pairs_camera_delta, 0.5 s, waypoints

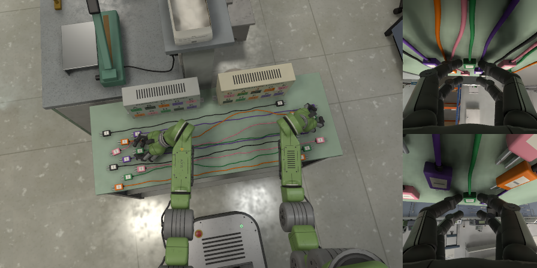R 468 -73 1195, 63 -18 75, -50 -84 22, 25, tips 18 -20 147, 18 21 147, -18 21 147, -18 -21 147. L -247 65 1158, -72 28 63, 16 96 -25, 27, tips 18 22 147, 18 -21 147, -18 -21 147, -18 21 147. Base. Camera 2014, 0 -25 -97

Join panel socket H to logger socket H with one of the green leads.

R: position x=+0 y=+0 z=+0 grip=-3 thumb thumb_x=+0 thumb_y=+1 thumb_z=+0 index index_x=+0 index_y=-2 index_z=-1 middle middle_x=+0 middle_y=-9 middle_z=+0 ring ring_x=+0 ring_y=+9 ring_z=+0 | L: position x=+0 y=+0 z=+1 rotation rx=+0.1 ry=+0.0 rz=+0.0 grip=-7 thumb thumb_x=+1 thumb_y=-3 thumb_z=+0 index index_x=+0 index_y=+3 index_z=+0 middle middle_x=+0 middle_y=+9 middle_z=+0 ring ring_x=+0 ring_y=-9 ring_z=+0 | base forward=+0 left=+0 turn_left=+0.0
